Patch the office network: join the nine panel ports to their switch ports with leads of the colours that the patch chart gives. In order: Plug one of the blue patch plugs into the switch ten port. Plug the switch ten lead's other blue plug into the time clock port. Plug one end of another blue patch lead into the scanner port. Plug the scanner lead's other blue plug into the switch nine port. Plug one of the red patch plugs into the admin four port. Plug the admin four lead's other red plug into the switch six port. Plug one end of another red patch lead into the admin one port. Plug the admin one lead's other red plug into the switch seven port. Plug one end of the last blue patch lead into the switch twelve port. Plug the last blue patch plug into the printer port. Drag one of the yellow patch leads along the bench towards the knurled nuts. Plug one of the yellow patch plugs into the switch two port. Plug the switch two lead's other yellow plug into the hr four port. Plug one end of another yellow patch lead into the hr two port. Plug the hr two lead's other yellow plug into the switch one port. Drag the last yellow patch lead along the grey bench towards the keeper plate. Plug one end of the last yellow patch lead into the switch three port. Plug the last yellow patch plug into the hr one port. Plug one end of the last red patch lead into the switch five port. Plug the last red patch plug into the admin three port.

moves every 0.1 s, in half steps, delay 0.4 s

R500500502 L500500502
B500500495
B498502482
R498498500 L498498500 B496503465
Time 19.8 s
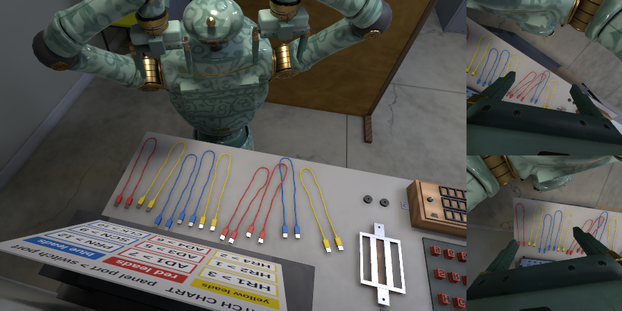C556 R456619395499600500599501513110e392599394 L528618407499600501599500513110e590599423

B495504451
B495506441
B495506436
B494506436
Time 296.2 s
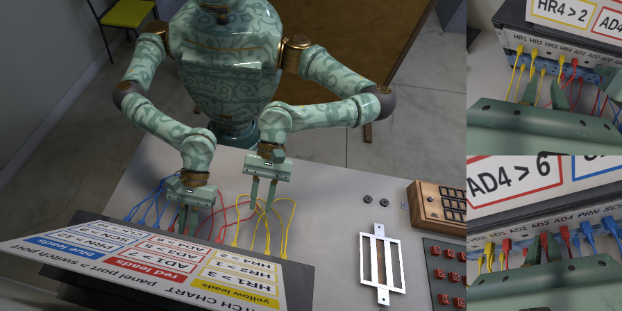C556 R470666302482564426403500523014e426636391 L514658316483565426403500522026e593631379

R495500477
hold
hold
R498500490
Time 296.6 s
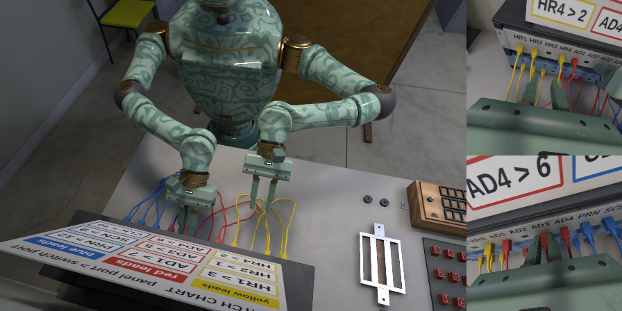C556 R470666301482565426403499523014e426636391 L514658316483565426403500522026e593631379

R499500494
R500500498
R500500500
hold
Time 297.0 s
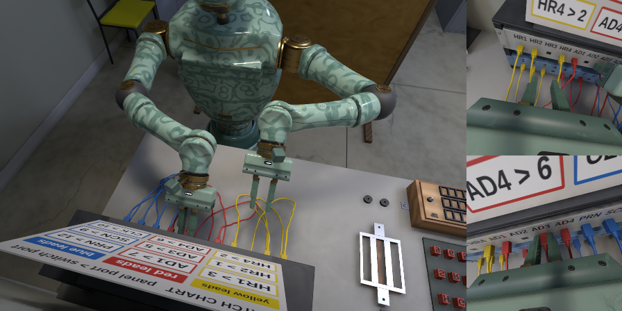C556 R470666301482565426403499523014e427636391 L514658316483565426403500522026e593631379

hold
R502500500500500500513
hold
hold
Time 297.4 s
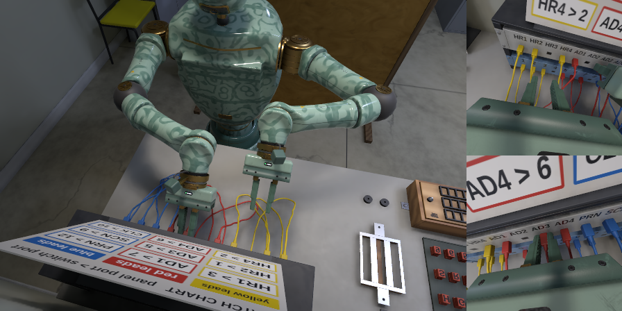C556 R470666301482564425403500523014e426636391 L515659315483565426402500522026e593631379

hold
R499494506
R503478524
R504462546500500500513
R485458565e441472513
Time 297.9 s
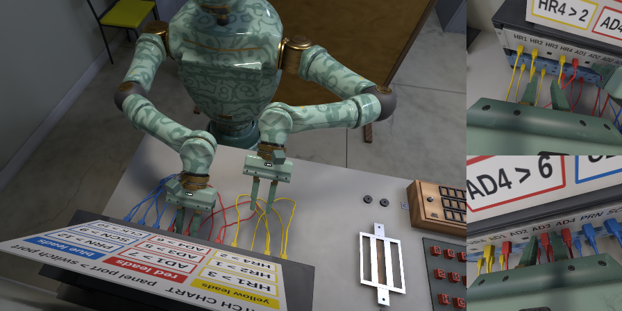C556 R470666300482564425403500523027e427636391 L515659315483565426402500522026e593631379

R461462574
R440472574500500500500
R432476572
R430480572
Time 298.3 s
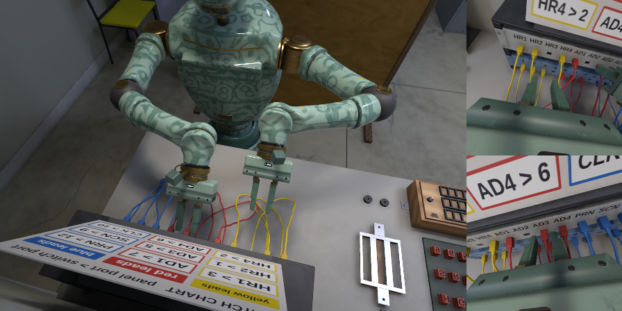C556 R471662305483564425403500523031e423634392 L515659315483565426403500522026e593631379

R430482572
R429482570
R432482566
R444484555
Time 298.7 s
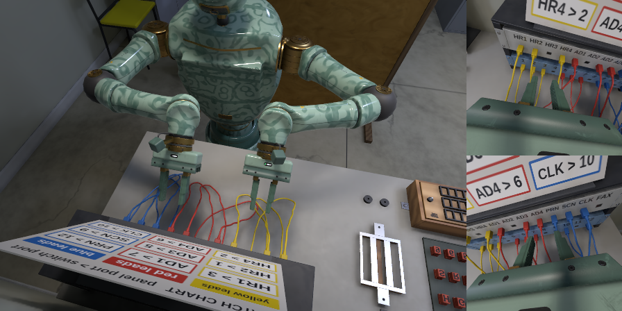C556 R459655321483563424402501522040e404629397 L514659315483565426403500522026e593631379

R460490541
R478496521
hold
R500498502500500502500
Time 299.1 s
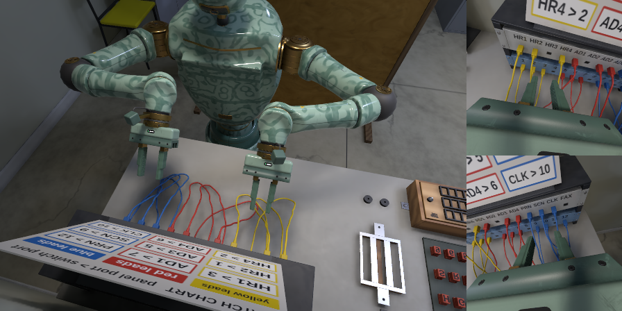C556 R444651336484563424402501522040e387626407 L514659315483565426403500522026e593631379

hold
L501496504498500500513
L508486519
L518472535500500500500
